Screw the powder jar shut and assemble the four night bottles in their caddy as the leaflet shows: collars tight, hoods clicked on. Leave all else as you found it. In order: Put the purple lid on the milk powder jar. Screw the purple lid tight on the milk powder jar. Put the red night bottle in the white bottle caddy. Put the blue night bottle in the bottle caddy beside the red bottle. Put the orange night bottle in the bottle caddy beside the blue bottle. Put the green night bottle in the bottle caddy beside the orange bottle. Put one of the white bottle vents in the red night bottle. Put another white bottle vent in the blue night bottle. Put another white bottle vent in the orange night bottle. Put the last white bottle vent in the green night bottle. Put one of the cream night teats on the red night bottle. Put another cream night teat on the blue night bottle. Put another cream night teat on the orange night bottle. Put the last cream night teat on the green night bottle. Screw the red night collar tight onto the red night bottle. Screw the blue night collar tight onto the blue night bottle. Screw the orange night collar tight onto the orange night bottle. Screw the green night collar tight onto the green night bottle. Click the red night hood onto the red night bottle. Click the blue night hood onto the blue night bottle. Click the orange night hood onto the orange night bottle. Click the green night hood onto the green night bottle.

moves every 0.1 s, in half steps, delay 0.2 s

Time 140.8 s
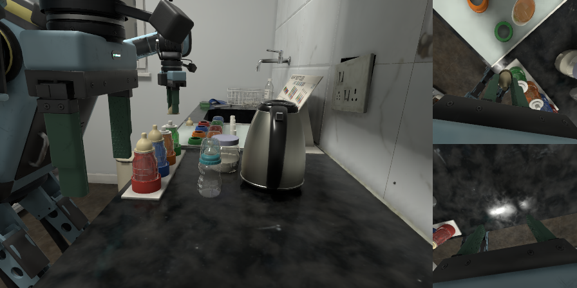C516 R473526320500600500494500400089e406492287 L467534471500600501553501416025e457467549

L497478400e541472402
L497484405e533478410
L499496415e527488416
L500510440
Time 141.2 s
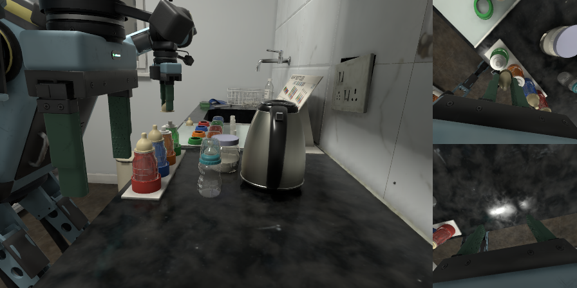C516 R473526320500600500494500400089e406492287 L466528449500600501554501416025e468459527

L500520466
L499516487
hold
hold
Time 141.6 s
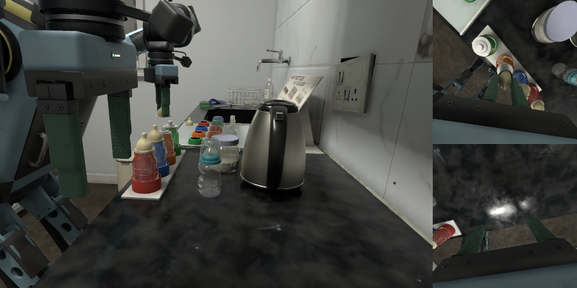C516 R473526320500600500494500400089e406492287 L466531437500600500554500416025e473459513

hold
L500516500
L500532500
L500534500
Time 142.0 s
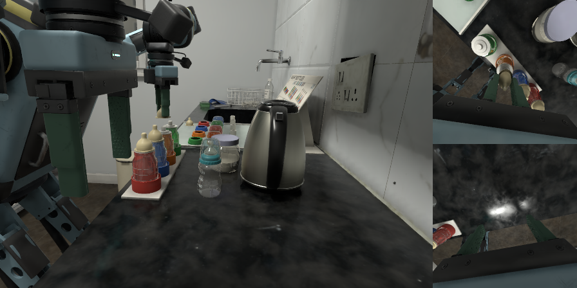C516 R473526320500600500494500400089e406492287 L466531437500600500554500416025e473459513

L500528500
L498522501
L499518498
L499512498
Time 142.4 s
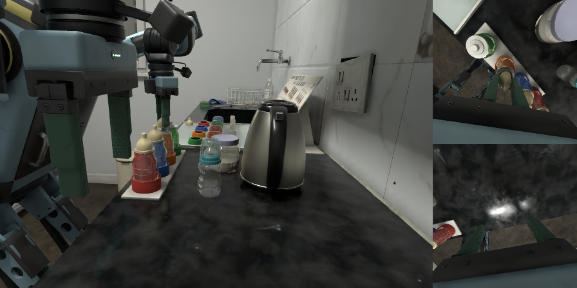C516 R473526320500600500494500400089e406492287 L466538437500600500554500416025e475463512

L500504500
hold
hold
L500500500500500500510
L500500500500500500506
